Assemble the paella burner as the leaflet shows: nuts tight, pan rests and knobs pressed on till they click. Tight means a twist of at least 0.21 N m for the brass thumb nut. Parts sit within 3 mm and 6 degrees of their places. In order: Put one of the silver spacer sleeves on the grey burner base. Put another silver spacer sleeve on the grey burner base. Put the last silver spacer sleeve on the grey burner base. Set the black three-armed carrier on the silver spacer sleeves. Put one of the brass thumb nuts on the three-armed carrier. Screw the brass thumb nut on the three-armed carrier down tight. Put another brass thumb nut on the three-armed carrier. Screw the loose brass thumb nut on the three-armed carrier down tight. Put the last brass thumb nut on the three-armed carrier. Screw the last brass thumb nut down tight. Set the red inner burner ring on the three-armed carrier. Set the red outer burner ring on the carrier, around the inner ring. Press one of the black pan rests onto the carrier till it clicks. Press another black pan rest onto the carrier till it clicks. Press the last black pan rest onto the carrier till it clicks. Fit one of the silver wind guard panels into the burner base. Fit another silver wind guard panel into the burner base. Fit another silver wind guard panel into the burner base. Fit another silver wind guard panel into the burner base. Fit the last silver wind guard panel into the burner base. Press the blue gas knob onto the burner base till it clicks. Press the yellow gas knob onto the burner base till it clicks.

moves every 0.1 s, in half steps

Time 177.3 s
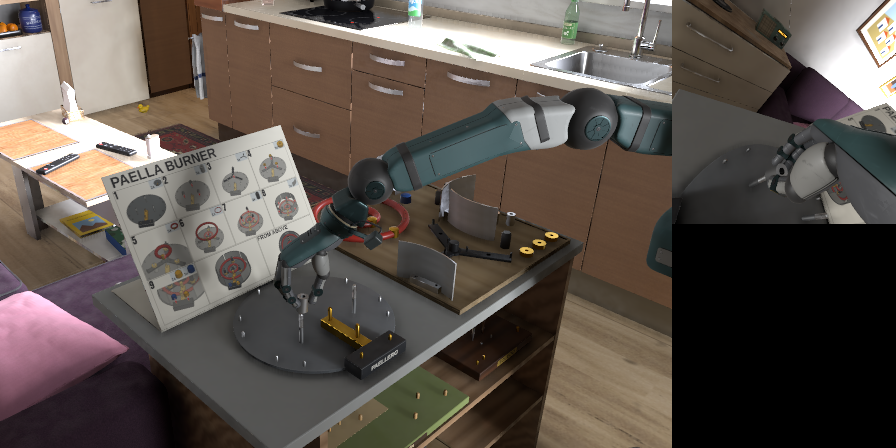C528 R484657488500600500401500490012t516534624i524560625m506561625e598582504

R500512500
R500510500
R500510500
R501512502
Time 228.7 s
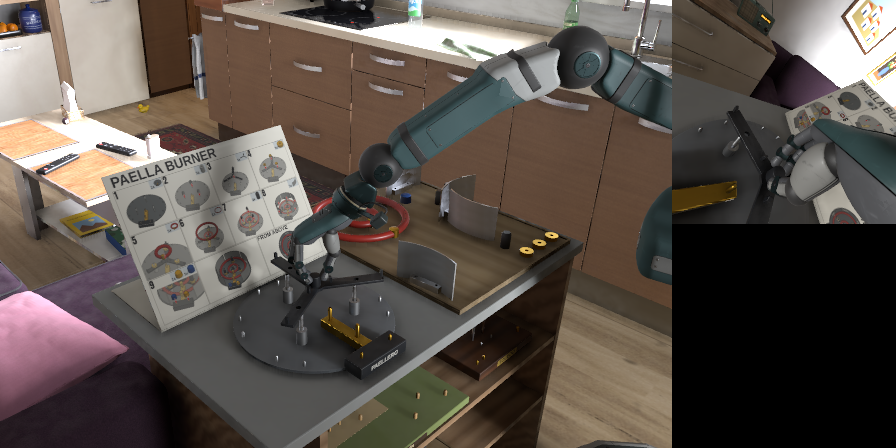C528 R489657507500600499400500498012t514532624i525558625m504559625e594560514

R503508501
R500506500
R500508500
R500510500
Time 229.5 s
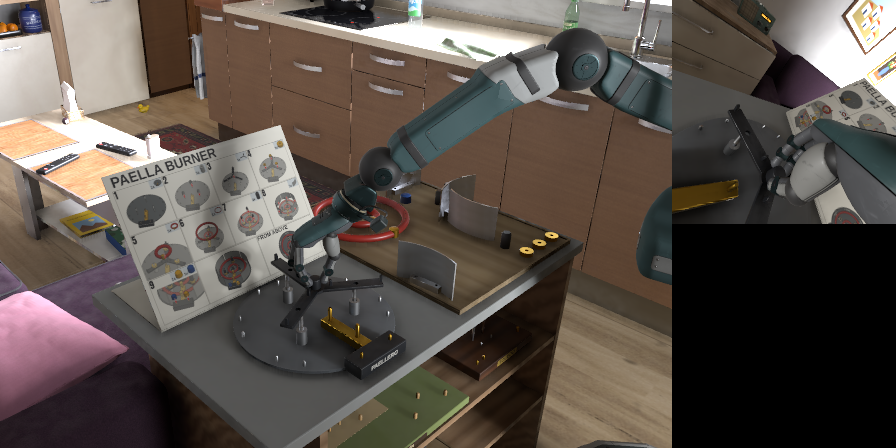C528 R489658507499600499400499498012t514532624i525557625m504559625e594561514

hold
hold
hold
R502484499
R502472499
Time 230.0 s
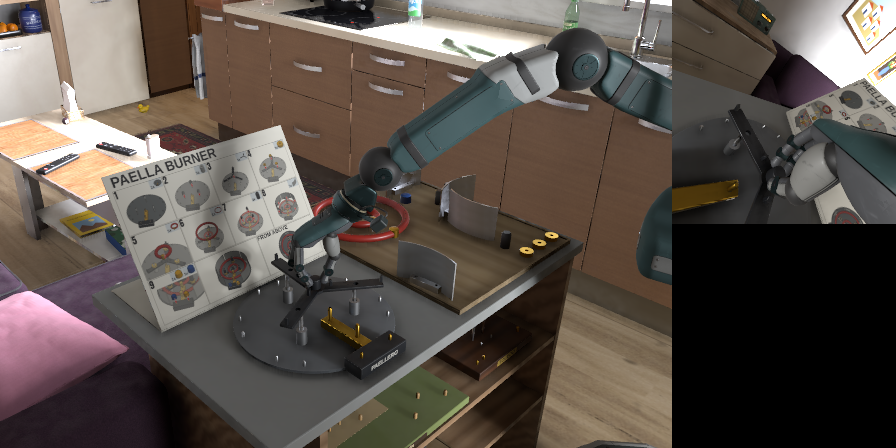C528 R489658507500600499400500498011t514532624i525557625m504559625e594560514

R500474500
Rt500522492i497492497m501485492
hold
hold
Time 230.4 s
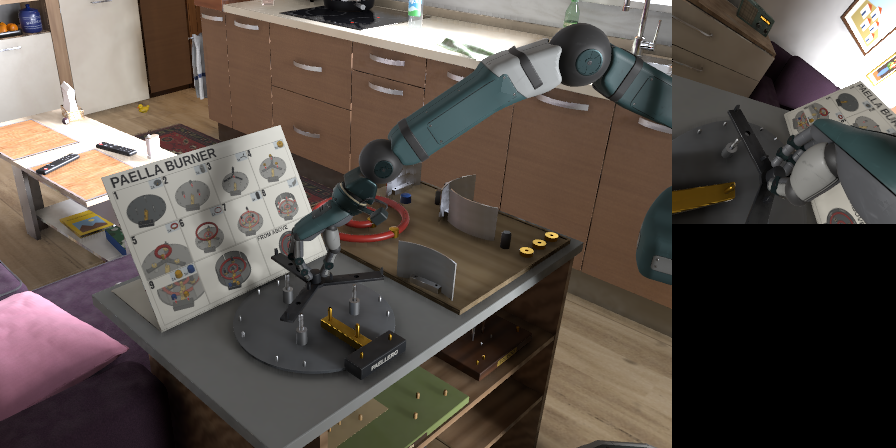C528 R489655507500600499400500498012t514532624i524558625m504559625e595559514

hold
R502498499504494499500
R501502497506490500500
R501504497508488499500
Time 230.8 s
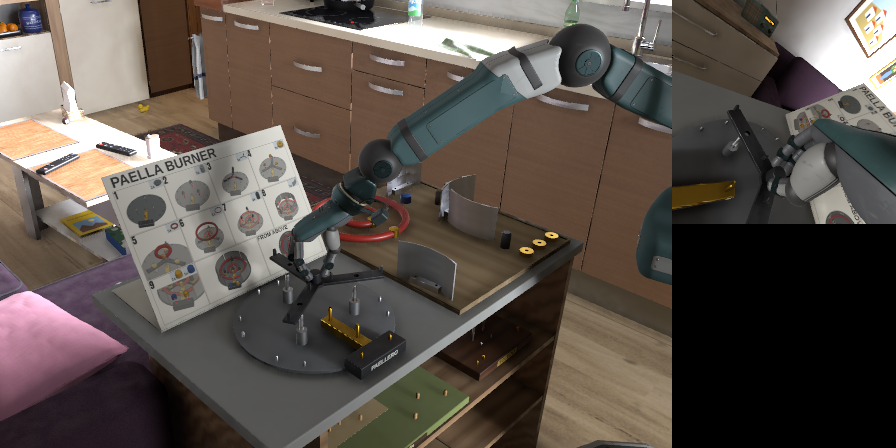C528 R489655507500600502400500494012t514532624i524558625m504559625e594559514

R501504497508488499500
hold
hold
R501500502
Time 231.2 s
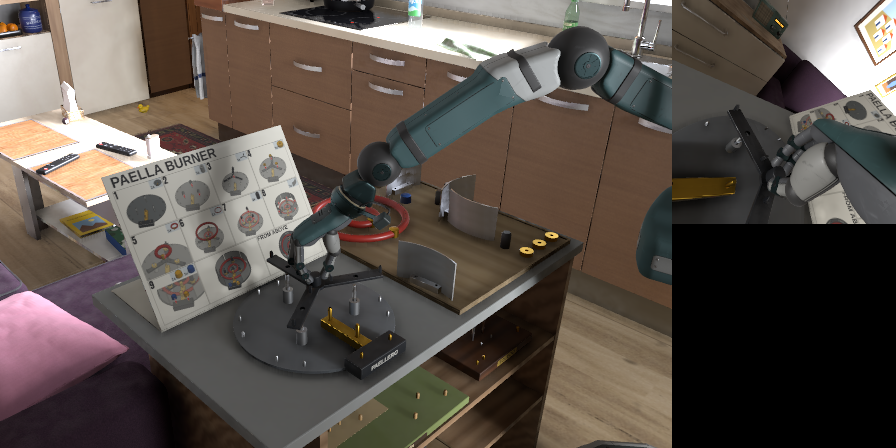C528 R489656507500600505401501489012t514532624i524558625m504559625e594560514

R501506502
R500510500
R502510499
R502508499
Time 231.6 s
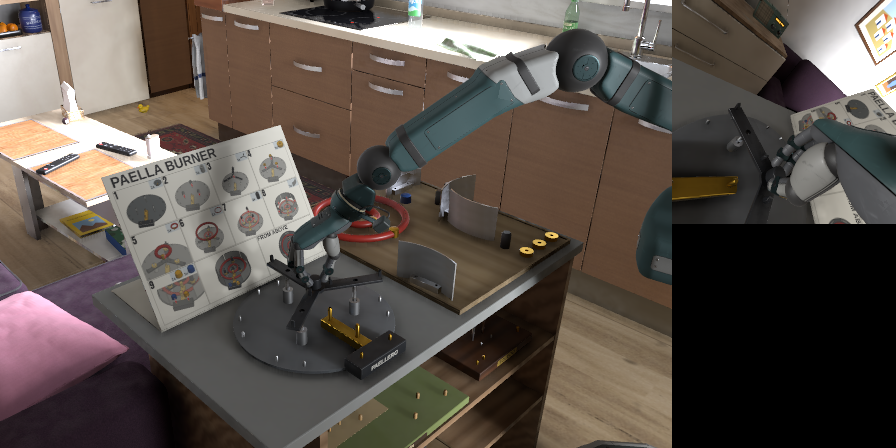C528 R489658506500600505401501489012t514531624i524558625m505559625e593561514

R501510502
R501510502
R501512504
R501498502500500500500
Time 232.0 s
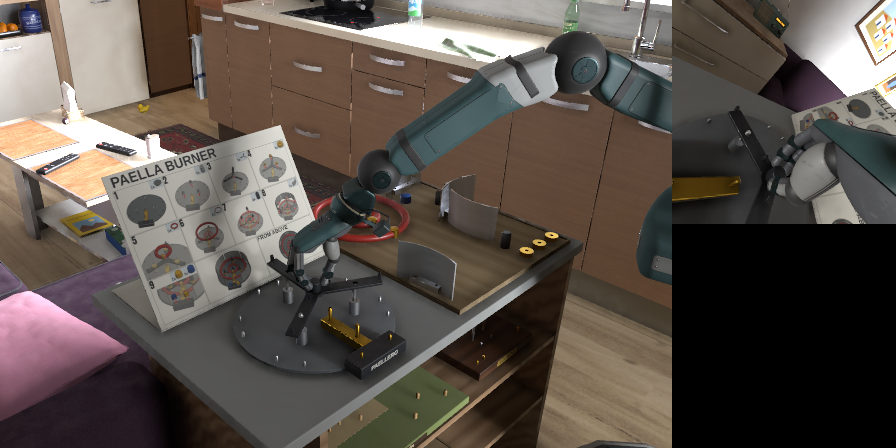C528 R489659506500600505401500489012t514532624i524558625m505559625e593562514

hold
hold
R503496501
hold
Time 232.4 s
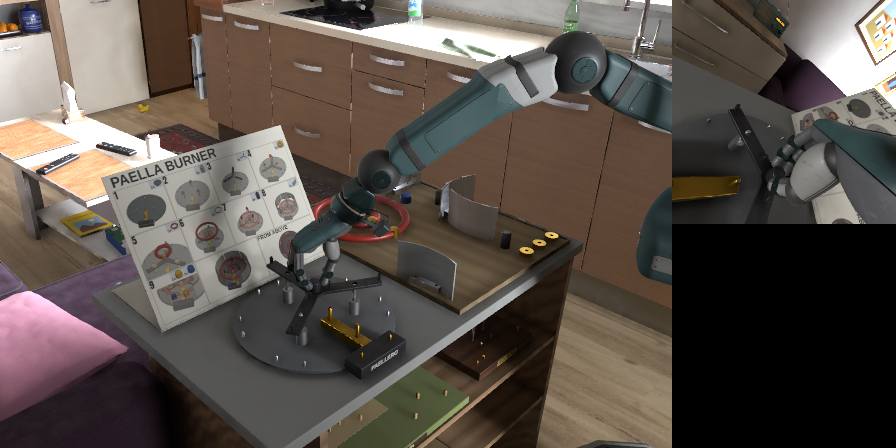C528 R489660506500600505401500489012t514532624i524558625m505559625e593562514

hold
R503480503
R503466503t499522492m501484491
R503470503
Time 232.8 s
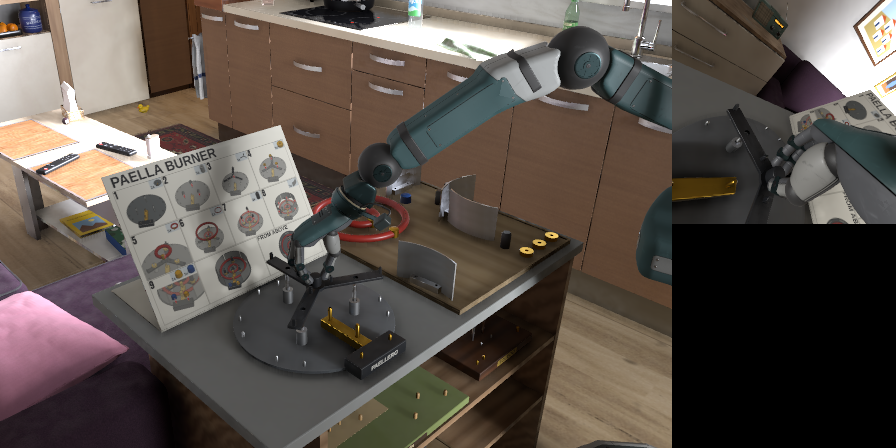C528 R489656507500600505401500489013t513531624i524558625m507560625e594560514

hold
Rt501523491i498492497m498485492
hold
hold
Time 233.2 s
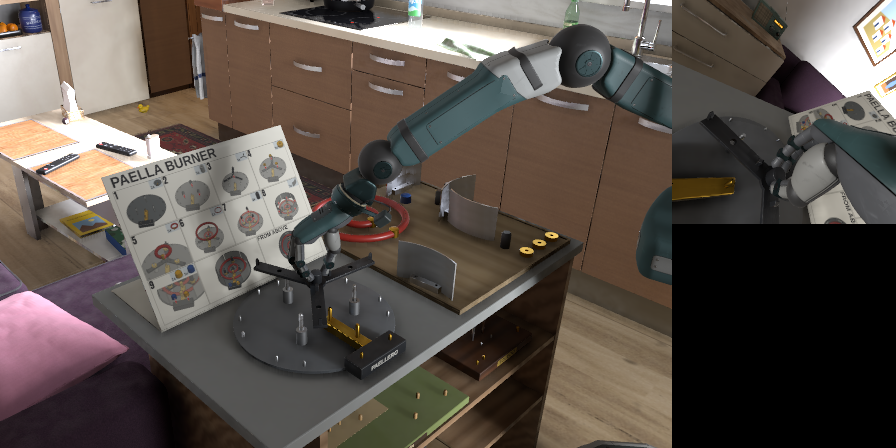C528 R489655507500600505401501489013t510531624i523557625m509560625e594559514

R498498501498504501500t506524492i499494498
R496502500496506500500
R497502499494508500500
R498502501494508500500
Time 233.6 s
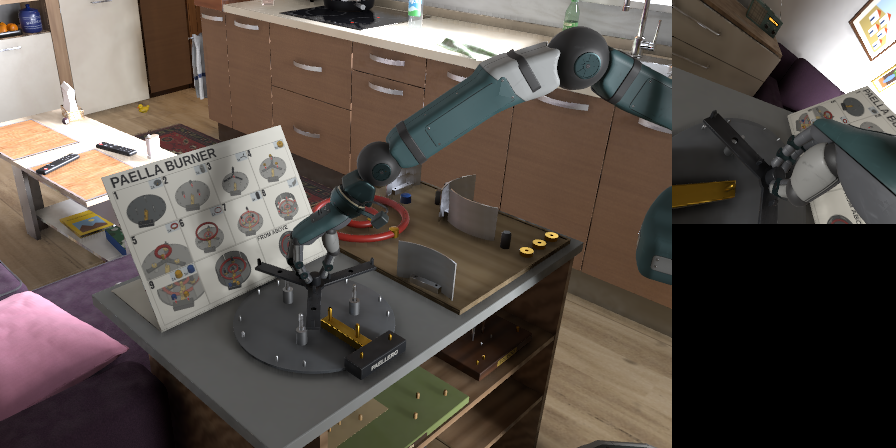C528 R488656506500600503400500493013t511531624i524557625m508560625e594560514

R498498501496506500500
Rt506524491m497484491
hold
hold
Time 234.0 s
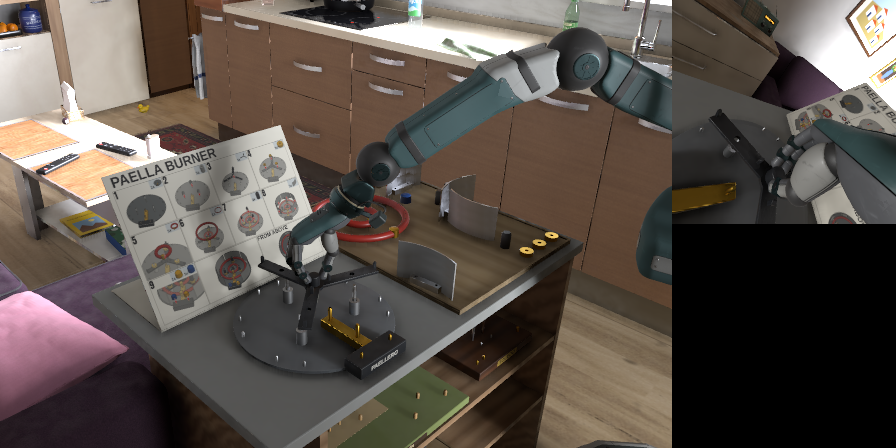C528 R488656506500600501400500496013t513531624i524558625m508560625e594560514

R503498501496504501500
R502500506492512501500
R502500506492512501500
hold
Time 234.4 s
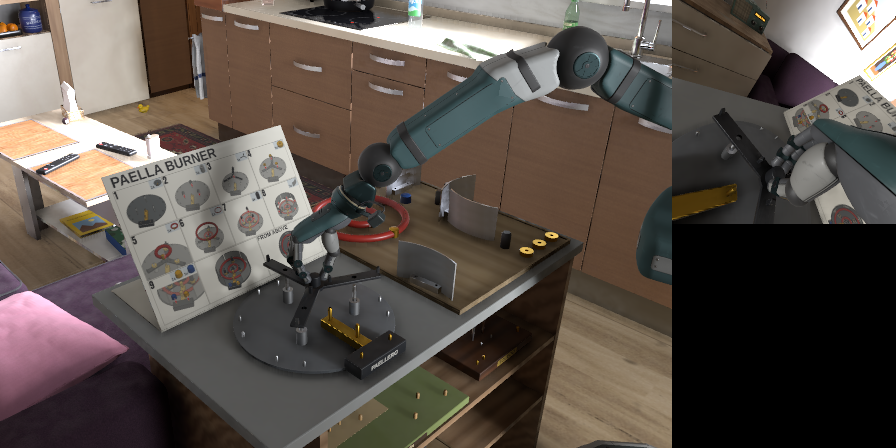C528 R488657507500600496400500502013t513531624i524558625m507560625e594560514

R500500500
R500504500t505524491i498492497m498484491
R501508502
R503510501
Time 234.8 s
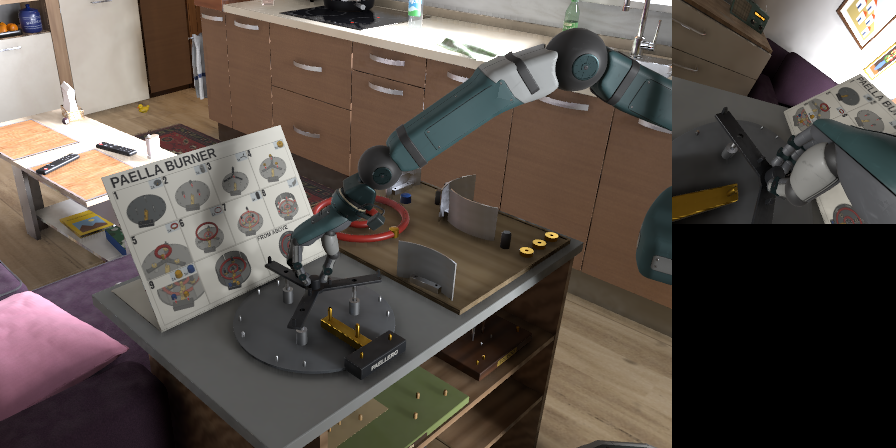C528 R488658507500600496400500502013t514531624i524558625m508560625e593561514

R503510501
R500510500
R500510500
R500508500
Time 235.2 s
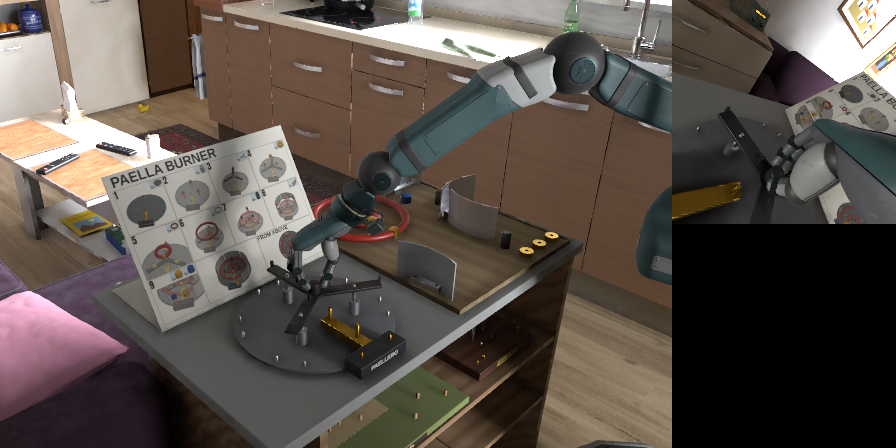C528 R488661507500600496400500502013t515531624i524559625m508560625e593562514

R502508499
R500508500
R500508500
R501508502
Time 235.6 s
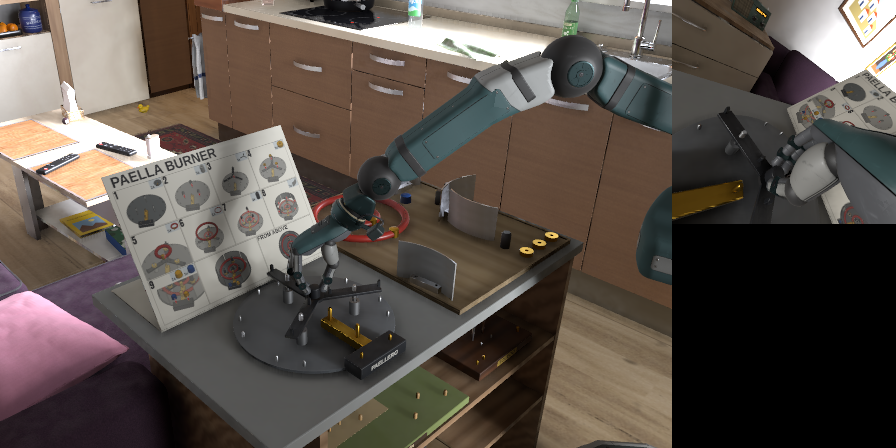C528 R488663507500600496400500502013t515531624i524559625m508560625e592563514

R503510501
R503510501
R500508500
R500508500
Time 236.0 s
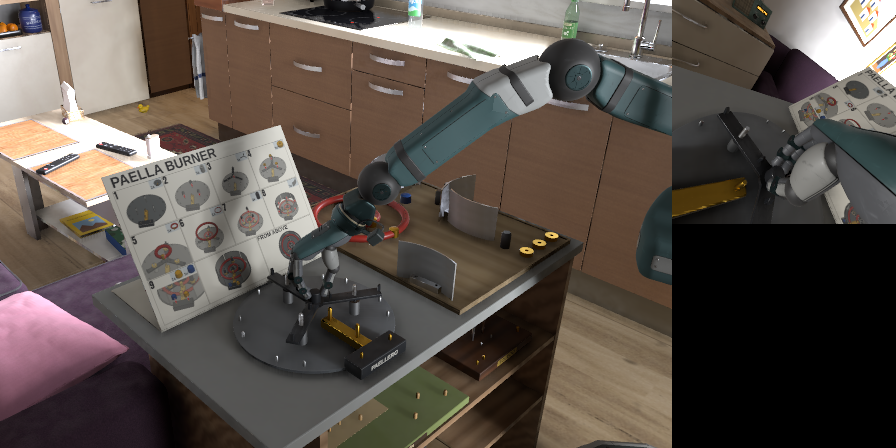C528 R488665507500600496400500502013t515531624i524559625m508559625e592565514

R500508500
R500510500
R500508500
Ri499493498
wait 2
R500498500500500500500
